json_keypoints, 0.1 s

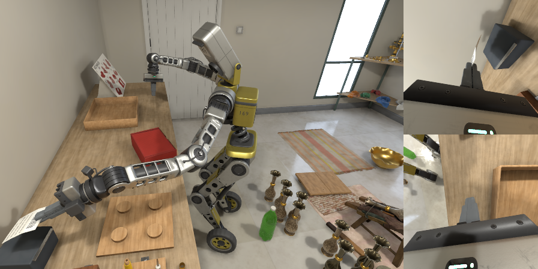R 501 -75 171, -4 26 -97, 79 60 13, 0. L 403 859 190, 77 55 -33, -33 -11 -94, 0. Base. Camera -88 1150 706, 18 -83 -53, -97 -24 3
{"right": {"points": [505.6, -105.2, 287.4, 492.9, -80.6, 170.2, 508.7, -68.5, 172.8]}, "left": {"points": [310.7, 793.2, 229.6, 399.4, 858.4, 180.7, 406.0, 860.5, 199.7]}, "base": [0.0, 0.0, 0.000]}

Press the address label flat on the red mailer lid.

{"right": {"points": [505.5, -105.1, 287.6, 492.8, -80.6, 170.3, 508.7, -68.4, 172.9]}, "left": {"points": [307.7, 791.6, 236.0, 396.6, 856.6, 187.3, 403.0, 858.8, 206.1]}}
